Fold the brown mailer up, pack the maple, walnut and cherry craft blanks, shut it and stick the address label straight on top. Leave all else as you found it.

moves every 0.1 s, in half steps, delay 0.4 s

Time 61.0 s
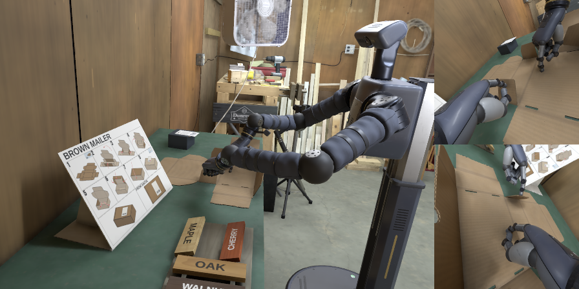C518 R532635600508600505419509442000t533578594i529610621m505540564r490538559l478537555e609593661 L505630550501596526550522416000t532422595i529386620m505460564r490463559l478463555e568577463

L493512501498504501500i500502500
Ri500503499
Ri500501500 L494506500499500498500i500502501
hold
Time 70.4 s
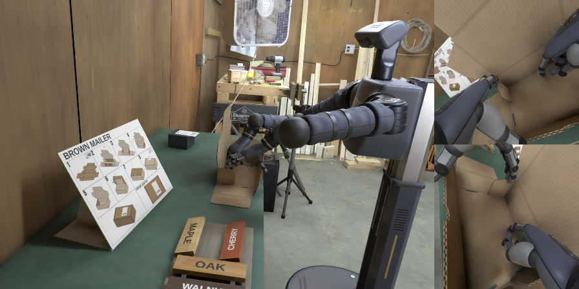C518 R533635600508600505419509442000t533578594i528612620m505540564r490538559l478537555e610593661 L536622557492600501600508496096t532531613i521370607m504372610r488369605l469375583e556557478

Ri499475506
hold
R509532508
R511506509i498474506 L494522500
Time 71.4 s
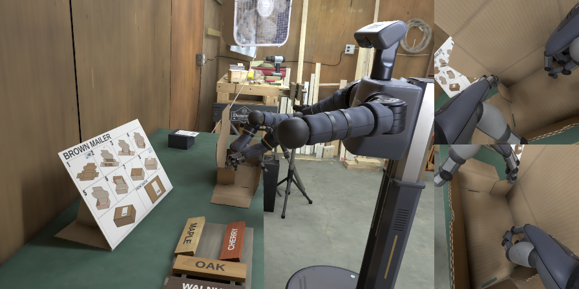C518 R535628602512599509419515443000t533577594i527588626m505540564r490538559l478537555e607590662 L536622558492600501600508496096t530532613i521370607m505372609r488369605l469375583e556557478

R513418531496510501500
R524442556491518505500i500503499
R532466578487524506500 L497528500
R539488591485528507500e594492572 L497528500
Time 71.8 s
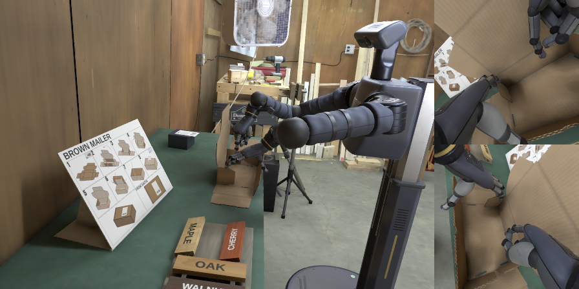C518 R537606603513599509419516444000t533578594i528607622m505540564r490538559l478537555e603582664 L536622558492600501600508496096t531532613i521370607m505371608r488369605l469375583e556557478

R540500595485530507500
R541506597485530507500 L496528498
R540506595484530509500
R540510595484532509500 L497530497
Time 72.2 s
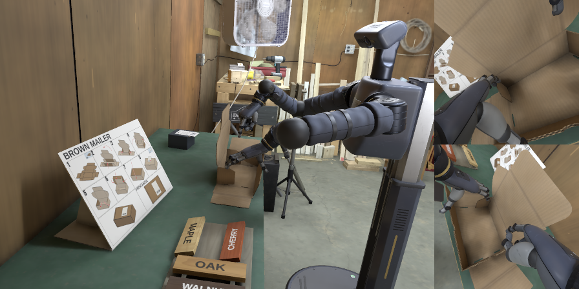C518 R544596617508600499410507457000t533578594i528610621m505540564r490538559l478537555e616579676 L536623558492600501600509496096t530533612i521370607m505370608r488369605l469375583e556558478

R538516594484532506500
R534534582483530504500
R526554567483526504500
R515578548483522502500
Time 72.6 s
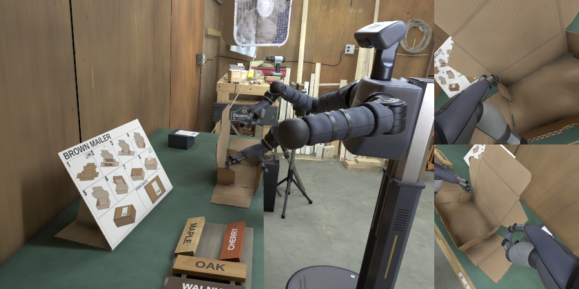C518 R554597637499599486402496479000t533578594i528610621m505540564r490538559l478537555e643573689 L536623558492600502600509495096t530533612i521370607m505370608r488369605l469375583e556558478

R506594532483520499500
R500606513485516497500
R497604500486512499500
R494592487492508499500
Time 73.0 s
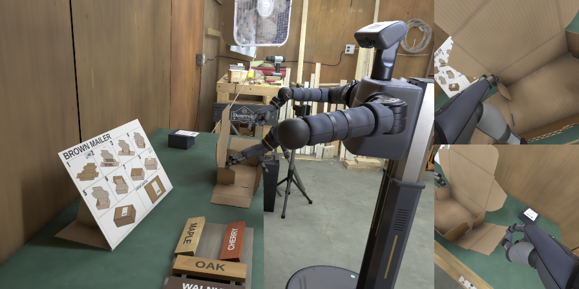C518 R561607651492596475400492500000t533578594i528610621m505540564r490538559l478537555e662558693 L537623558492600502600508495096t530533612i521370607m505369607r488369605l469375583e556558478

R492572478496506498500
R491542484
hold
hold
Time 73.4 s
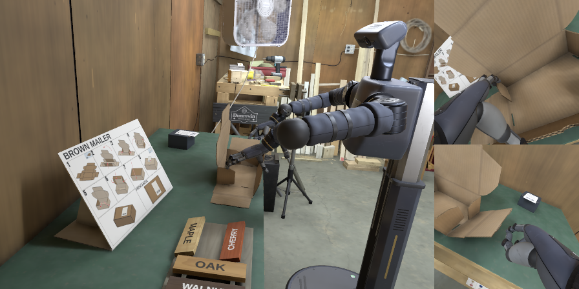C518 R561628651490593466401493510000t533578594i528610621m505540564r490538559l478537555e663566691 L537623558492600501600509495096t530533612i521370607m505369607r488369605l469375583e556558478

hold
L495528497498498489500
L495524497497498487500
L495522497497498484500
L494522500497500484500
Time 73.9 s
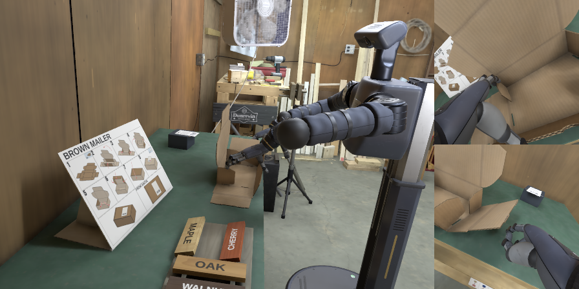C518 R561633649490593465401493511000t533578594i528610621m505540564r490538559l478537555e663571690 L537623558492600501600509495096t530533612i521370607m505369607r488369605l469375583e556558478

L496520498497500484500t500499501
L497520497498500483500t498499501
L496520495498500483500t494498502
L496520495498500483500
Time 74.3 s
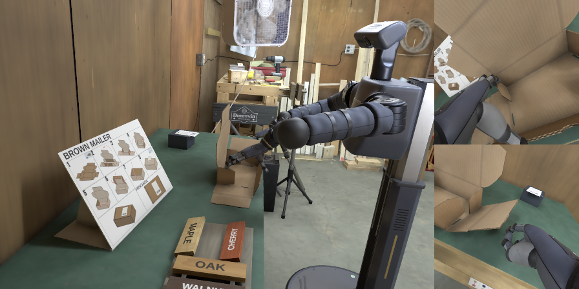C518 R561633649490593465401493511000t533578594i528610621m505540564r490538559l478537555e663571690 L536622558493600501600507496096t531532613i521370607m505370607r488369605l469375583e556557478

L496520498
hold
hold
L496502501500500500500
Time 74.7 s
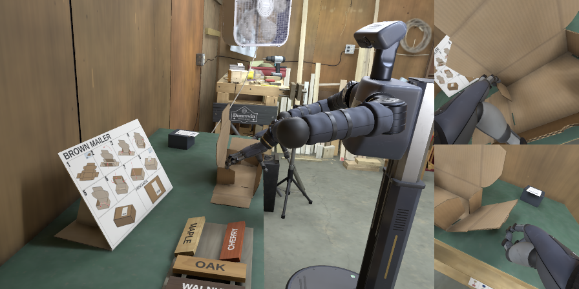C518 R561633649490593465401493511000t533578594i528610621m505540564r490538559l478537555e663571690 L536622558496600501600504496096t526530615i521370607m505370607r488369605l469375583e556557477

hold
Lt496498501
Lt492495503m500503502
L499508498t490494503m500504503
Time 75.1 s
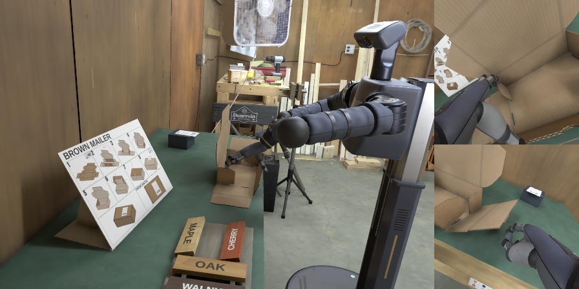C518 R560633649490593465401493511000t533578594i528610621m505540564r490538559l478537555e663571690 L536621558494600501600506496096t525530615i521370607m505372610r488369605l469375583e556557478

Lt490495502
Lt493500499
Lt497499500m500504502
L500514497498500489500t502497502m499503502
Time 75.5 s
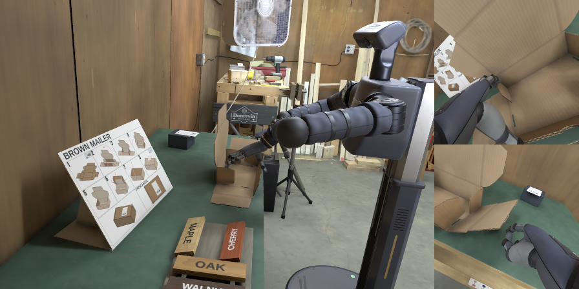C518 R560633649490593465401494511000t533578594i528610621m505540564r490538559l478537555e663571690 L536621558494600501600506496096t518525618i521370607m505372610r488369605l469375583e556557478

L503520495497500479500t495493503m500504502
L505524493498500476500
L499526493497498481500t495496501
L495526494
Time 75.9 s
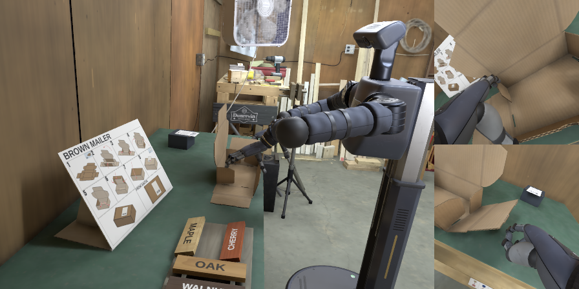C518 R560633649490593465401493511000t533578594i528610621m505540564r490538559l478537555e663571690 L536621558496600501600504496096t513524618i521370607m505372609r488369605l469375583e556557478

L496526495498500486500t499498501
Lt498496501
hold
L494504500500500500500t498495501
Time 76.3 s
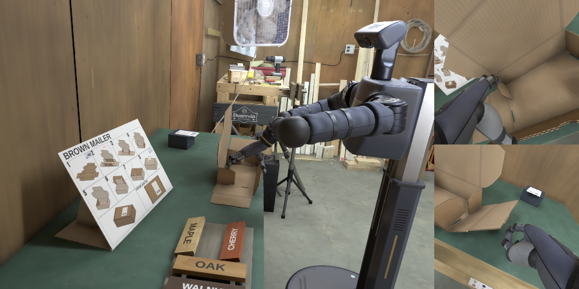C518 R561633649490593465401493511000t533578594i528610621m505540564r490538559l478537555e663571690 L537621558500600500600500496096t508519620i521370607m505372608r488369605l469375583e556556477

Lt499496501
hold
hold
hold
Lt498497501
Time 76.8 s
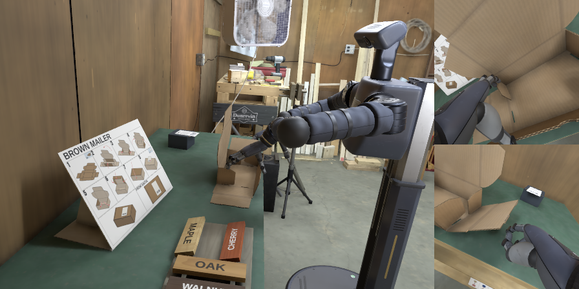C518 R560633649490593465401494511000t533578594i528610621m505540564r490538559l478537555e663571690 L537621558497600501600503496096t506517620i521370607m505373610r488369605l469375583e556557477

L497512497499500493500t496496501
L499524496498500491500t495495501
L500534494t497497501
L499536496499500493500t497496501
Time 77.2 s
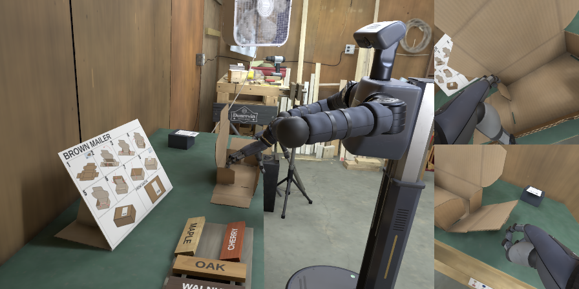C518 R560633649490593465401493511000t533578594i528610621m505540564r490538559l478537555e663571690 L537620558498600501600502496096t506515621i521370607m505373610r488369605l469375583e556556477

L496534495500500494500t498496501
L495534494499500496500
L495534494498500494500
L495534497498498494500
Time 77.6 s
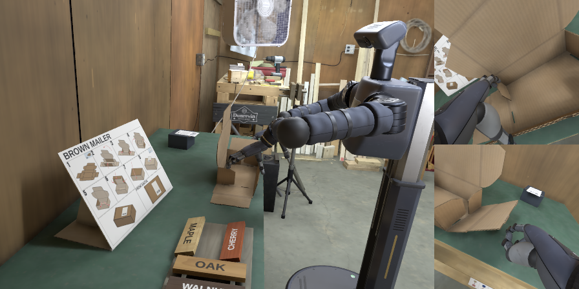C518 R561632649490593465401493511000t533578594i528610621m505540564r490538559l478537555e663571690 L538621558497600500600503496096t501511621i521370607m505373609r488369605l469375583e556558477

L495532497499500493500
L493530495499500490500
hold
L493528495t499498501
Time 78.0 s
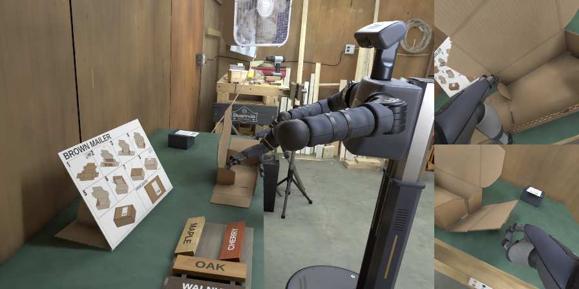C518 R561633649490593465401493511000t533578594i528610621m505540564r490538559l478537555e663571690 L538623558491600501600509496096t499509622i521370607m505373608r488369605l469375583e556560478

hold
hold
R495504497
R494504490499502498500
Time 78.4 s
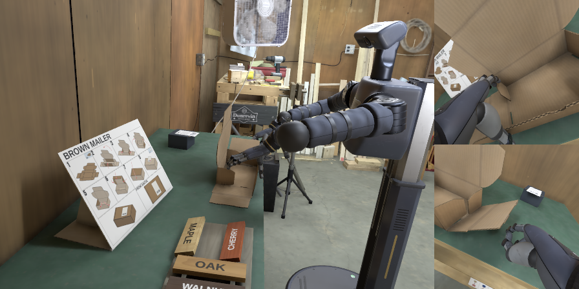C518 R561633649490593465401493511000t533578594i528610621m505540564r490538559l478537555e663571690 L537624558488599501599512496096t499508622i521370607m505372607r488369605l469375583e556560478

R491504471497502500500
R486504456497500500500
R484502451496498501500
R484494453494496502500
R486482465498488504500
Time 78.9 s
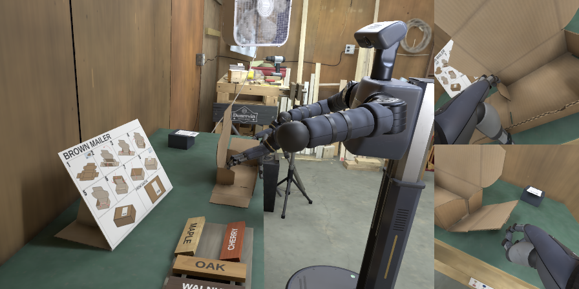C518 R561633648490593465401494512000t533578594i528610621m505540564r490538559l478537555e662573689 L537624558488599501599512496096t498507622i521370607m505371607r488369605l469375583e556560478

R485472476504478507500
R485470486506472510500
R485472492509468511500
R482476494512466511500
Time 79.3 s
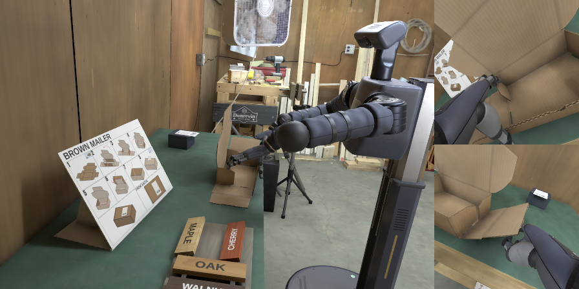C518 R558631638489592461401492510000t533578594i528610621m505540564r490538559l478537555e660579687 L537624558488599501599512496096t498507622i521370607m505371607r488369605l469375583e556560478

R480480496513466510500
R479482494512464508500
R481482493512464508500i501500500
R479482491512466508500
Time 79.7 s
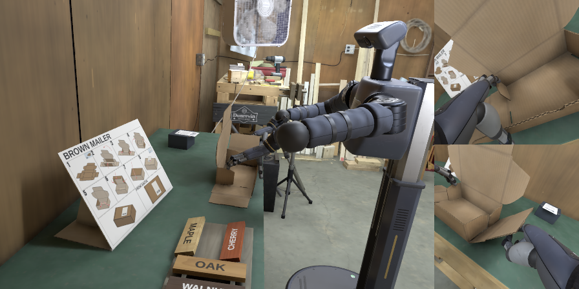C518 R556625635490593465402485487000t533578594i528610621m505540564r490538559l478537555e656576689 L537624558488599501599512496096t498507622i521370607m505370607r488369605l469375583e556560478

R478484487514466507500
R477484486515464505500i501501500 Lt498497500
R476484484514464504500 Lt496495500
R475488480514464504500 Lt495493500
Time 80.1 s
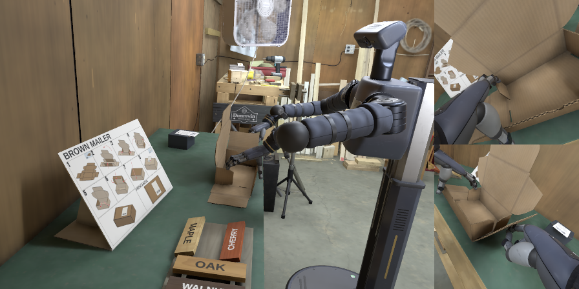C518 R553620634492596473411481458000t533578594i529609621m505540564r490538559l478537555e650577688 L537624558489599501599511496096t498507622i521370607m505368606r488369605l469375583e556560478

R472488477514464504500i502503499 Lm502512507
R472486474513464502500 Lt500498501
R472486471513464502500 Lt503500501m502517510
R473490468513464502500 L504518499498502489500
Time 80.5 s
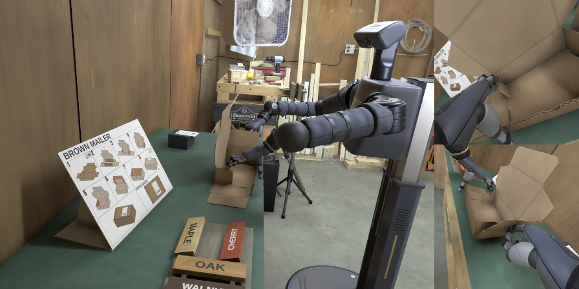C518 R549617632494598480424483437000t533578594i528607623m505540564r490538559l478537555e640580685 L537624558489599501599511496096t495504622i521370607m503365605r488369605l469375583e556560478

R470492465511464501500i501507497 Lt498493501m503515510
R469496464511464498500i501504498
R473498468511466498500i500502498 Lt497493500
R486498481508478501500i499499500
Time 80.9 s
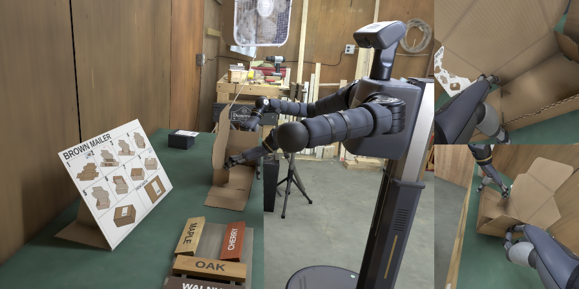C518 R544615628496599488444488418000t533578594i529607623m505540564r490538559l478537555e628582680 L536625557489599501599511497096t494501622i521370607m502361603r488369605l469375583e556561478

Ri499498501
R501500502500500500500 Lt500499500
L500500500
hold
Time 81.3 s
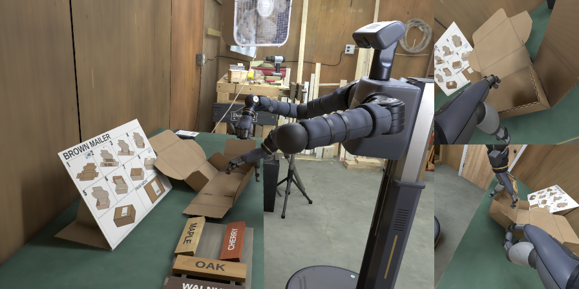C518 R538614621499600495467495406000t533578594i530611620m505540564r490538559l478537555e615582674 L537627557494600500600506496096t492494623i521370607m505376613r488369605l469375583e557561478

R500500500 Lt503504500i500502502m499500501r500502502l500501502
R506500513497510500500 L497498479500508500500t523524498i500510508m499508507r500511509l502508509
R516504531493524498500 L491494450500516500500t523521499i500512510m499511508r500513510l503509510
R522506541492532497500 L486492425501524502500i500513509m499512508r500513510l502509509
